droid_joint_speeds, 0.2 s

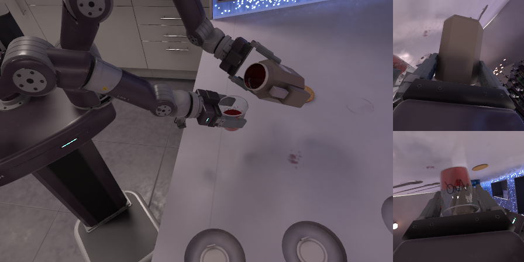R joints -70 64 8 61 4 -15 -2, 315 492 137, 32 82 -47, -93 37 1, 77. L joints 80 27 20 114 -66 -59 -42, 313 600 209, 86 35 -37, 11 58 81, 92. Torso joints 840. Camera 693 122 683, -55 34 -76, 59 81 -6

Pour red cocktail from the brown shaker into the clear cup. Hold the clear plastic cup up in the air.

[0.00, 0.00, 0.00, 0.00, 0.02, 0.00, -0.02, 0.23, 0.04, -0.03, 0.25, 0.05, 0.19, -0.50, -0.90, 0.13, 0.000]
